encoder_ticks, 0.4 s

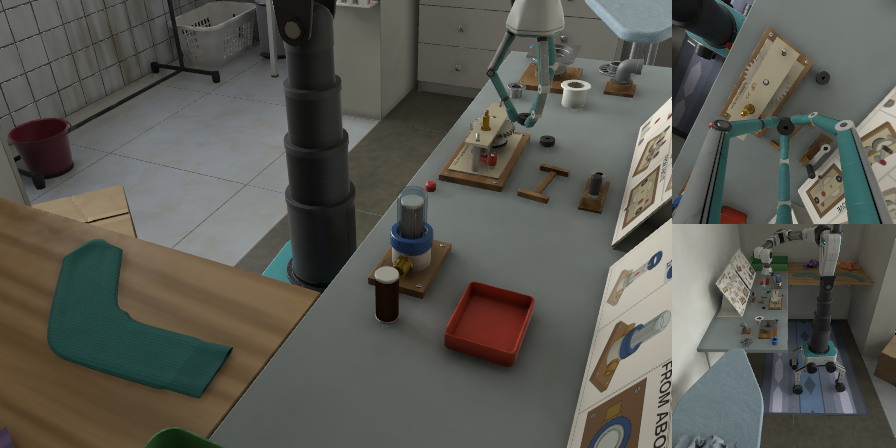R joints 79 43 -92 107 -102 82 -115, 446 -112 919, 1 1 -100, 100 0 1, 21, tips 0 -14 199, 16 9 199, -15 10 199. Torso joints 433. Base. Camera 543 -1125 1377, -34 76 -56, 92 38 -5
2949,2542,998,3266,892,2984,738,21,0,-14,199,16,9,199,-15,10,199,433,0,0,2048

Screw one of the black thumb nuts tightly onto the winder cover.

2985,2657,983,3397,917,2994,326,7,0,-2,195,-1,-1,192,2,1,192,433,0,0,2048
